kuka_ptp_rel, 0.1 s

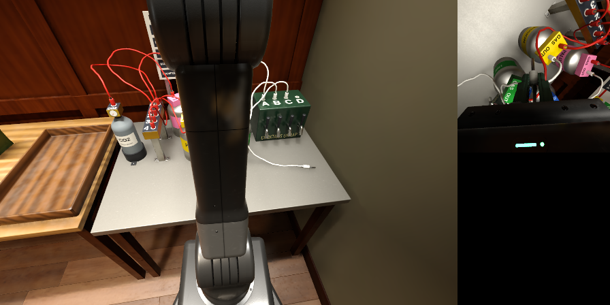R joints -3 17 79 16 70 35, 546 18 348, 24 27 -93, 54 76 36, 14. Torso joints 403. Base. Head -2 45. Camera -88 -4 697, 71 -3 -71, -4 -100 0

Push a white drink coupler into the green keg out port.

PTP_REL {A1 0.77, A2 0.05, A3 0.41, A4 -1.12, A5 -1.94, A6 -3.82}
GRIP(0.0)
